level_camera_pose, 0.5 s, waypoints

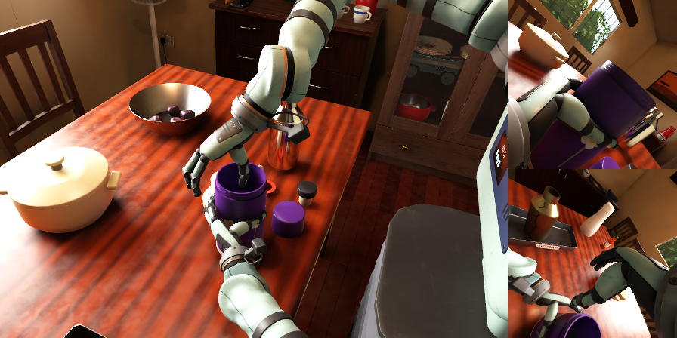R -39 401 456, -1 100 0, -95 -1 -32, 63, tips 12 1 105, 18 77 105, 4 77 105. L -7 546 556, 42 -3 91, 91 0 -42, 81, tips 13 13 102, 18 -97 98, 4 -98 100. Base. Camera 674, 2 63 78, 100 -4 0
R490600364499600500405499468063t500500500i500500500m500500500 L498636389542497591591500458081t500500500i500500500m500500500 B500500500

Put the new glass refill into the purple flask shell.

R506601410500600500401500485062t500501500i500499501 L498637389542497591591500458081t498465503i499517505m500517502
